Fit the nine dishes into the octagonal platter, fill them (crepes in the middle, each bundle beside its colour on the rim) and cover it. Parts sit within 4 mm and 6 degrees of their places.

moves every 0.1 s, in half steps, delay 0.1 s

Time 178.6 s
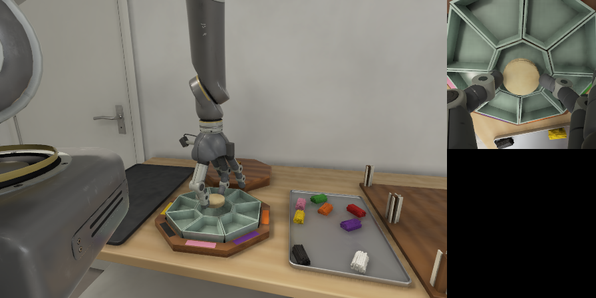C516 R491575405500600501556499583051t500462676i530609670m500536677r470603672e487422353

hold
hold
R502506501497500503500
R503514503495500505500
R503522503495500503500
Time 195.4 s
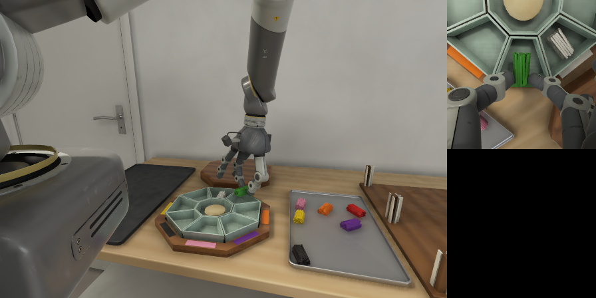C516 R514576419488599497448496585019t500477676i530603672m500520678r470603672e514443346

R498502499
hold
hold
R500506500496498499500
R498514501495498497500
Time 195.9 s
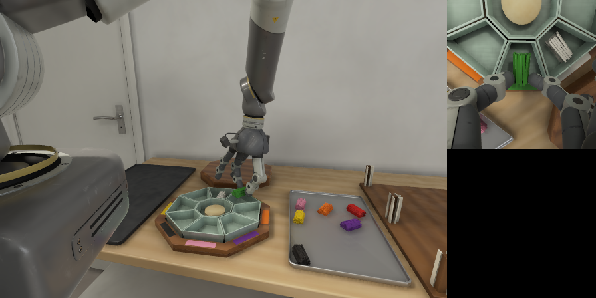C516 R514576419488599496448497585019t500477676i530603672m500520678r470603672e514444347

R497520503497500497500
R498522499499500498500
R501518498
R500510500t500504499m500494498
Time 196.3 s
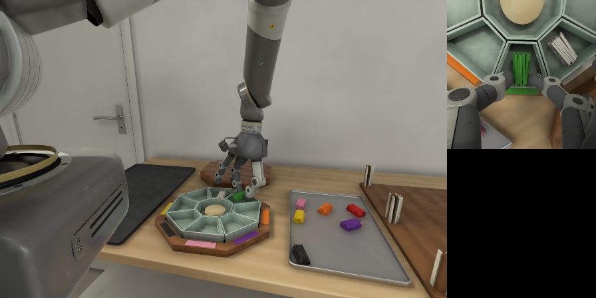C516 R514580419490599494447500585019t500477676i530603672m500520678r470602672e514446350

R499504502500500500500t500501500m500498500
Rt500499500m500501500
Rt500498500m500502500
hold
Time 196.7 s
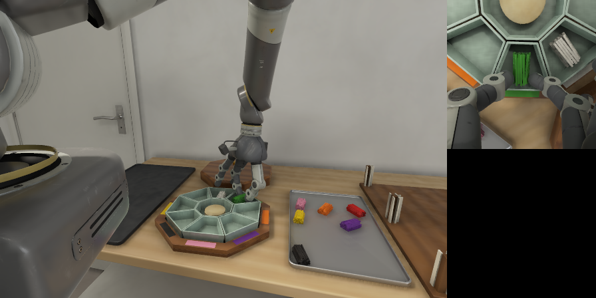C516 R514581419490599494447500585021t500476676i530603672m500521679r470603672e514447350

Rt500500499i500504498r500504498
Rt500501500i500512493r500513492
R500498500t500501500i500514491r500516490
R500486500i500513491r500510494
